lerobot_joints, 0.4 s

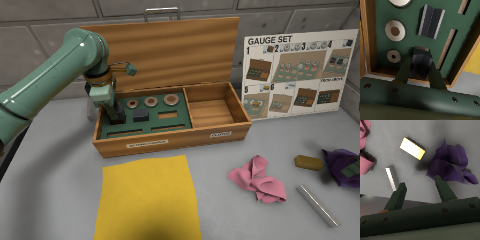R joints 29 98 -35 122 115 -88 23, 346 -445 116, 1 0 -100, 51 -86 0, 62. L joints 68 33 -52 91 117 -139 17, 533 210 115, 0 -1 -100, -99 -15 1, 36. Torso joints 309. Base. Head 0 50. Camera 155 0 520, 64 0 -77, 0 -100 0
{"right_j1.pos": 28.9, "right_j2.pos": 98.1, "right_j3.pos": -34.6, "right_j4.pos": 122.2, "right_j5.pos": 114.6, "right_j6.pos": -87.6, "right_j7.pos": 23.2, "right_grip.pos": 56, "left_j1.pos": 68.0, "left_j2.pos": 32.5, "left_j3.pos": -52.2, "left_j4.pos": 90.5, "left_j5.pos": 117.3, "left_j6.pos": -138.9, "left_j7.pos": 17.1, "left_grip.pos": 32, "t1.pos": 308.9, "forward.pos": 0.0, "left.pos": 0.0, "turn_left.pos": 0.0, "pan.pos": -0.1, "tilt.pos": 50.0}

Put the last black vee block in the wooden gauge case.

{"right_j1.pos": 28.9, "right_j2.pos": 98.1, "right_j3.pos": -34.6, "right_j4.pos": 122.2, "right_j5.pos": 114.5, "right_j6.pos": -87.4, "right_j7.pos": 23.1, "right_grip.pos": 57, "left_j1.pos": 67.4, "left_j2.pos": 32.4, "left_j3.pos": -52.0, "left_j4.pos": 90.7, "left_j5.pos": 116.4, "left_j6.pos": -138.4, "left_j7.pos": 16.8, "left_grip.pos": 23, "t1.pos": 309.0, "forward.pos": 0.0, "left.pos": 0.0, "turn_left.pos": 0.0, "pan.pos": -0.1, "tilt.pos": 50.0}
